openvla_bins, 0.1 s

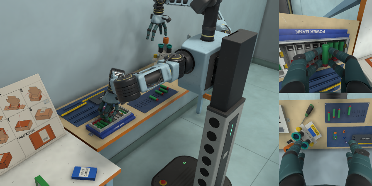R 106 -351 1749, -3 86 51, -66 36 -66, 112, tips 19 -66 131, 19 66 131, -19 66 131, -19 -66 131. L -166 121 1458, -25 93 25, -60 5 -80, 12, tips 19 14 130, 19 -14 131, -19 -15 130, -19 14 130. Base. Camera 901, 3 -86 -51

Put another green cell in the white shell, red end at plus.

128 128 128 128 128 128 255 128 128 128 128 128 128 128 128 128 128 128 128 128 130 129 128 128 128 0 128 128 128 128 128 128 128 128 128 128 128 128 128 128 128
